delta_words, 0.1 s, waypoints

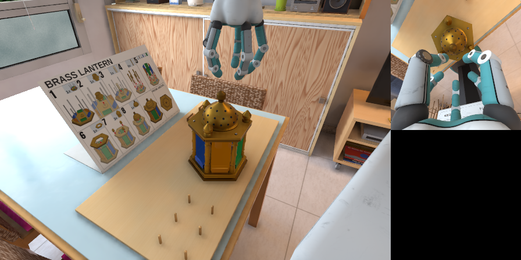R 78 170 479, 0 100 0, 79 0 -61, 57, tips 0 -37 147, 34 -11 147, 21 29 147, -22 29 147, -34 -11 147. Camera 488, -1 58 82, 100 1 0

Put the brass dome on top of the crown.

R right 10 up 17 near 14 ccw 1 open 12t500493500i507498500m504506500r496506500l493498500
